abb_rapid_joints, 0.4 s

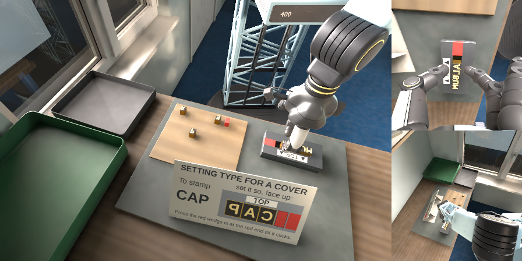R joints -26 43 -48 121 53 40 141, 600 -123 81, 1 0 -100, -94 34 -1, 30, tips 0 -28 176, 30 113 167, 0 25 178, -30 107 170. Torso joints 508. Camera 928 -388 568, -59 3 -81, 3 100 1
MoveAbsJ [-25.9,43.0,-48.4,120.8,53.1,39.9,141.4], vmax, fine, tool0;
g_MoveTo 29.6;
Set_thumb [0.0,-28.3,176.0];
Set_index [30.3,112.7,167.0];
Set_middle [0.0,24.6,178.2];
Set_ring [-30.3,107.2,170.2];
Set_torso [507.7];

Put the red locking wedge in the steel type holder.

MoveAbsJ [-20.1,31.9,-42.0,131.1,65.9,22.4,121.8], vmax, fine, tool0;
g_MoveTo 28.8;
Set_thumb [0.0,-27.5,176.0];
Set_index [30.3,121.0,160.5];
Set_middle [0.0,24.2,178.2];
Set_ring [-30.3,123.8,157.5];
